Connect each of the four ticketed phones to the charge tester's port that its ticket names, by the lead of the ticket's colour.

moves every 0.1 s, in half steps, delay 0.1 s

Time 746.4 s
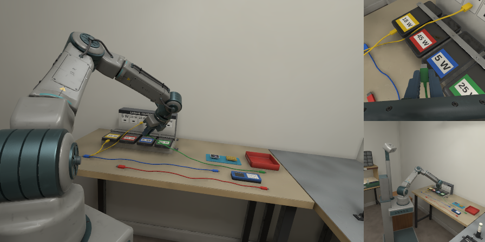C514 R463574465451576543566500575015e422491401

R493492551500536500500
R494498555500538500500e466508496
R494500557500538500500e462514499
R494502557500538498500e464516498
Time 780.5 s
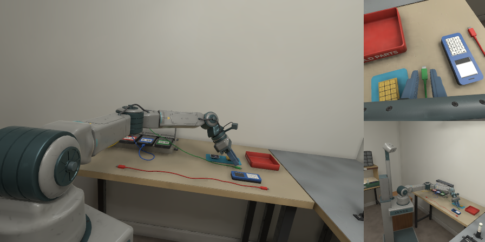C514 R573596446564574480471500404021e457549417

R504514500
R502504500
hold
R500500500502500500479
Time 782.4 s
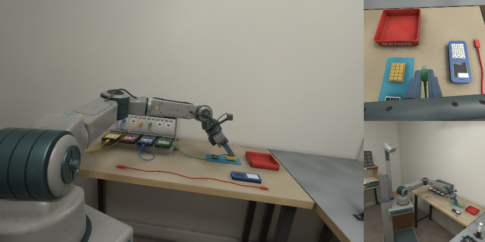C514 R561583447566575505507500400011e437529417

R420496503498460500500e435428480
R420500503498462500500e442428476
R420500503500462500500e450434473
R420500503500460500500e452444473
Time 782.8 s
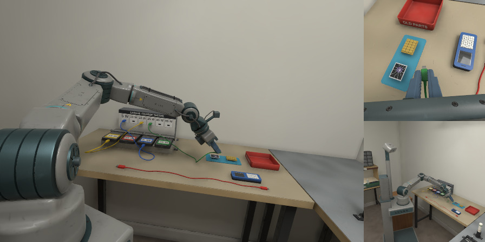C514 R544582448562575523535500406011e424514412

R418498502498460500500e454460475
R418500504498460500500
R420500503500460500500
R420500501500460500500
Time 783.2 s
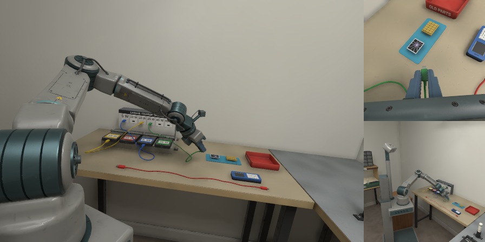C514 R527582448553575540560500420011e414508407

R418500502500460500500
R416500504500462500500
R418500504500462500500e455500481
R418502502500460500500
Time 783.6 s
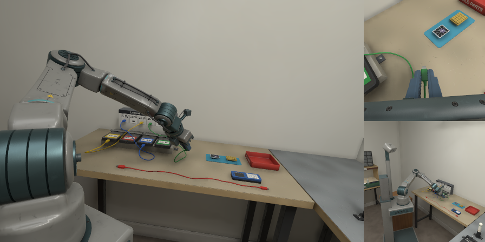C514 R510582449540575553580500440011e405506403

R418508504500460500500
R418510506500460500500
R421516511500462500500
R427522517500462500500
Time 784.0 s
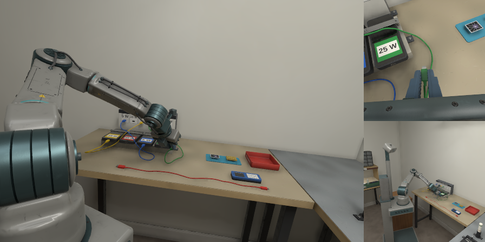C514 R492584450524574562594500465011e398506400

R448526526498466500500
R470524534500472500500
R488516531500482500500
R497512522500488500500
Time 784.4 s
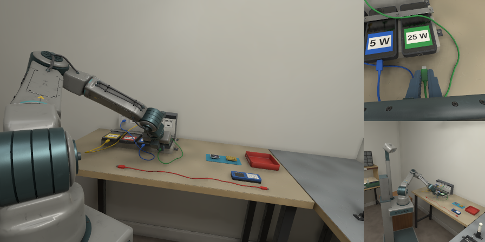C514 R483589455509575566599499487011e399510402

R501504512
hold
hold
hold
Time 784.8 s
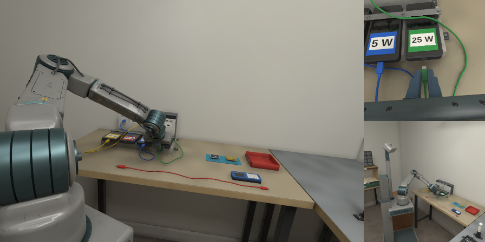C514 R482590457507575566600499490011e400510403

R500498506
R503496512
R503496512
R503498510
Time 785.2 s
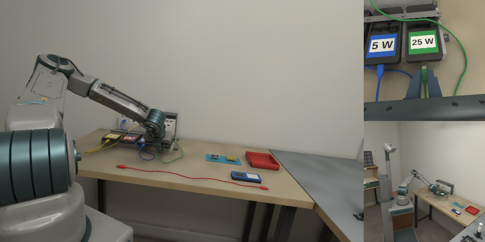C514 R483589459507575566600499490011e400510403

hold
R500500502
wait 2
R500500502
R502500506
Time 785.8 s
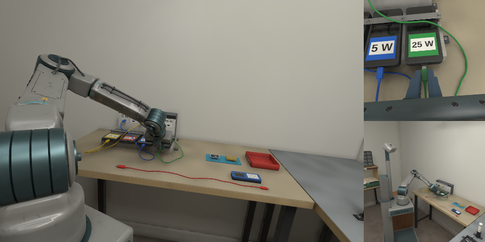C514 R483589460507575566600499490011e400510403

R503502508e500508504
R503502510e500510504
R501502512
R501502516
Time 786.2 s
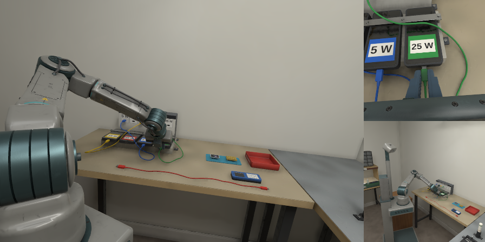C514 R483589461507575566600499490011e401511403

R501502518
R501502522
R502502526
R502502530
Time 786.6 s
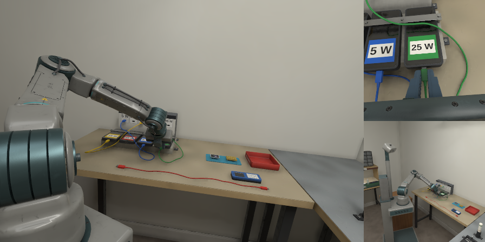C514 R483589463507576565600499490011e401511404

R502502526
hold
hold
R501502510
R500502500
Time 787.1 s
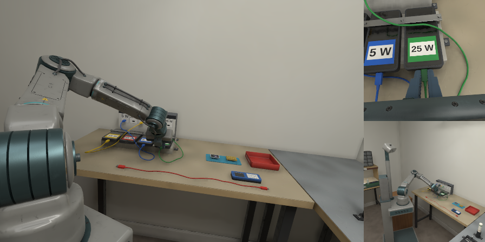C514 R483589463507576564599499490011e401511404

R500502498
R500500498
hold
hold
R500500498500500500510
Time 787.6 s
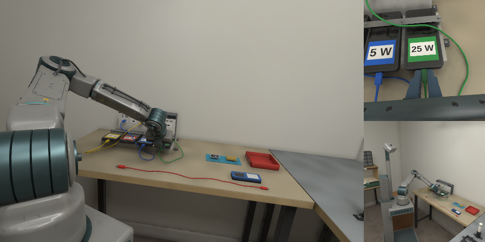C514 R483589463507575566600499490011e401511404

hold
hold
hold
R498496496500494502500
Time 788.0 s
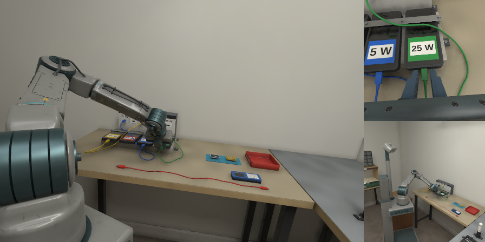C514 R483589462507575566600499490021e401511404

R495488490500486502500
R495478482500476500500
R492470476500468500500
R486470471498462500500e526482504
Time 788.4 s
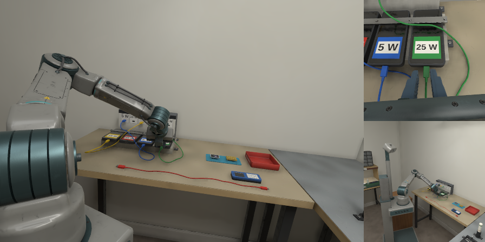C514 R482585459496575566600500506021e405508404

R480474469498460500500
R474482468498460500504
R468488468500460500500
R464494466500460500500
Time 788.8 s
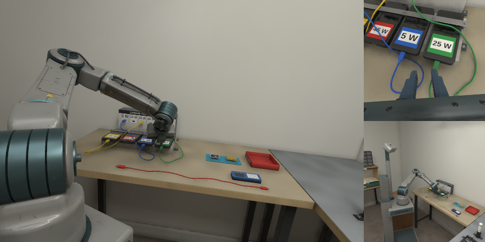C514 R477581452478576562594500534025e409504404

R460498467498460500500e508496501
R460502465498460500500e504504504
R460502465498460500500
R461502463500460500500
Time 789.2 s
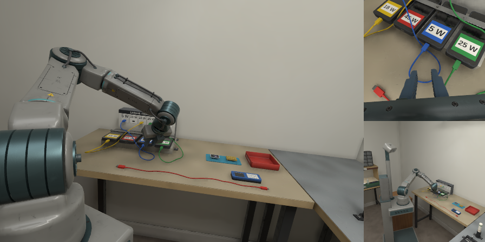C514 R468581445462576552580500559025e410504405

R462504465500460500500
R464508464498460498500e512480493
R464510466498460498500e512478493
R466512464500460500500e508490497
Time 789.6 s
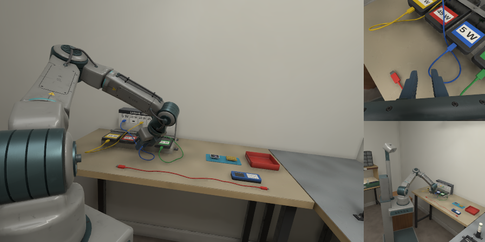C514 R461582437449577538560500580025e412501403

R466518466498460500500e510488497
R468520468498460498500e512484495
R470522468500460498500
R472524470500462498500e502502502
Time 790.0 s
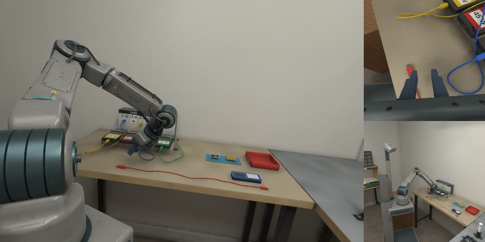C514 R454587430441577522534500594025e413499403

R476524474498466500500e508494499
R483518479500474500500e510488497
R487514485500482500500e504496498
R491510491500488498500
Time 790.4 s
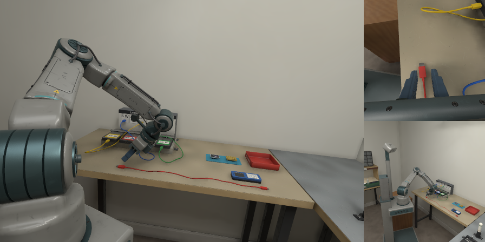C514 R450591426438578510515500599025e415498403

hold
hold
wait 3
R500500502
hold
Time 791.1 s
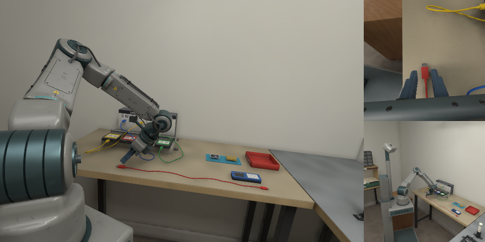C514 R449591425438578508513500599025e414498403

hold
hold
R490518501
R484536501500498502500
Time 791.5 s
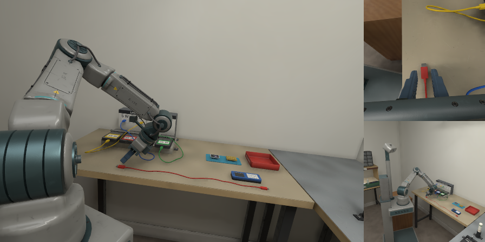C514 R449593426438578508513500599025e414499403

R484538501
R492528501500500500500
R496514500
hold
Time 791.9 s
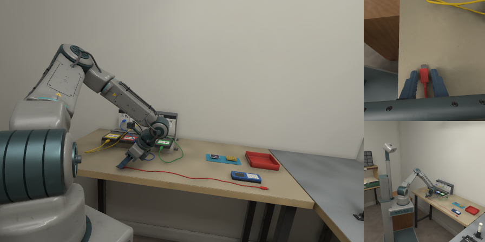C514 R446599426437578507512500599025e414502405

R500500500
R500500500500500500475
hold
hold
